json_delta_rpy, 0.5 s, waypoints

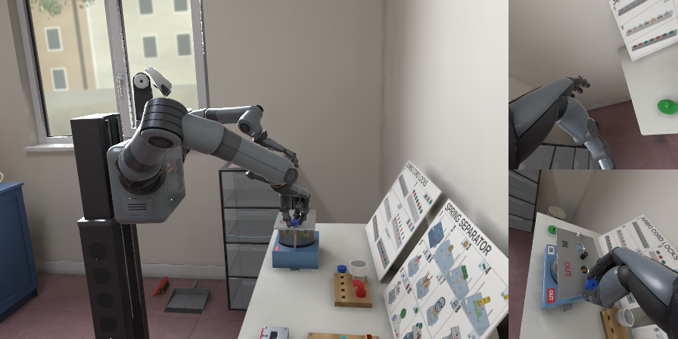R 509 -116 151, 0 1 -100, 69 72 1, 19, tips 16 28 124, 25 63 125, 6 64 125, -14 43 56. L 461 329 213, 0 0 -100, -96 -28 0, 96, tips 17 32 109, 31 -126 110, 6 -127 111, -20 -126 107. Base. Camera 479 -1294 573, -7 97 -22, 100 6 -5

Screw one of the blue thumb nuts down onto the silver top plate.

{"right": {"position": {"x": 0.2, "y": -0.6, "z": -0.1}, "rotation": {"roll": 0.0, "pitch": 0.0, "yaw": 2.9}, "grip": 0.24, "thumb": {"thumb_x": -0.2, "thumb_y": -2.3, "thumb_z": 0.1}, "index": {"index_x": 0.1, "index_y": 2.9, "index_z": -0.1}, "middle": {"middle_x": 0.0, "middle_y": 2.8, "middle_z": 0.1}, "ring": {"ring_x": 0.1, "ring_y": 0.0, "ring_z": -0.1}}, "left": {"position": {"x": -0.4, "y": 0.0, "z": 0.3}, "thumb": {"thumb_x": -0.1, "thumb_y": 0.3, "thumb_z": 0.2}, "index": {"index_x": -0.3, "index_y": 0.2, "index_z": 0.0}, "middle": {"middle_x": 0.0, "middle_y": 0.3, "middle_z": 0.3}, "ring": {"ring_x": -0.2, "ring_y": 0.0, "ring_z": 0.0}}, "base": {"forward": -0.1, "left": 0.1, "turn_left": 0.0}}
